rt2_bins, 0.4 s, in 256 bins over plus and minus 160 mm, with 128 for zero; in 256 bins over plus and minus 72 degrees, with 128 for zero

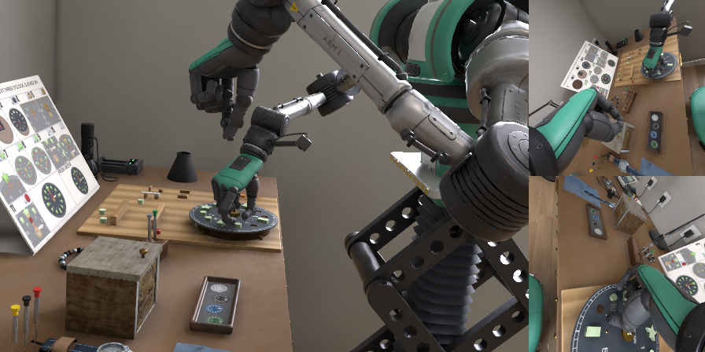R 375 -56 821, -3 0 -100, 64 77 -2, 12, tips 18 27 107, 18 65 108, 6 44 65, -10 41 58, -22 41 52. L 402 234 1061, -1 0 -100, -57 82 0, 0, tips 14 -41 123, 18 -52 126, 6 -44 68, -10 -42 60, -21 -40 54. Base. Camera 386 1011 1206, -5 -97 -26, -99 3 10

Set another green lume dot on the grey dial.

0 173 93 148 128 127 123 223 128 128 128 128 128 127 128 128 133 128 129 131 129 126 131 128 128 128 128 128 128 255 128 128 128 128 128 128 128 128 128 128 128 128 128 128 128 128 128 128
